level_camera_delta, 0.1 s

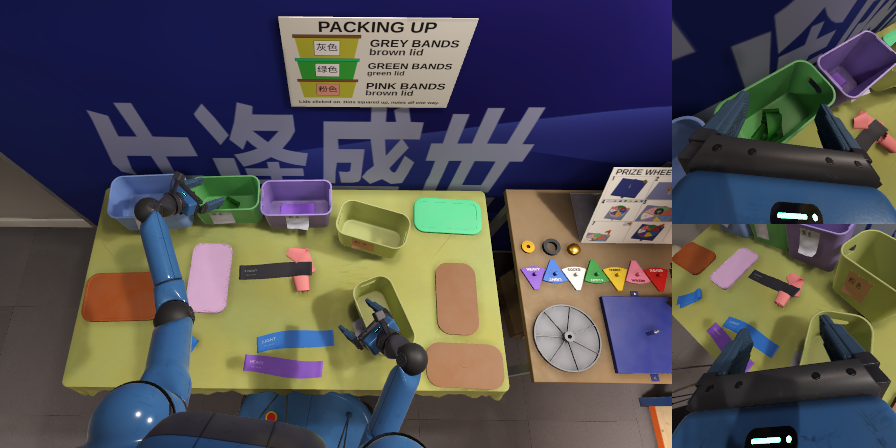R 60 1252 234, -55 62 56, 72 0 70, 94. L -403 1289 639, 54 62 57, 73 0 -69, 94. Base. Camera 2247, 0 93 38, 100 0 0

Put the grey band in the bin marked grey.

R500500500 L500498499500500500500 B500500500
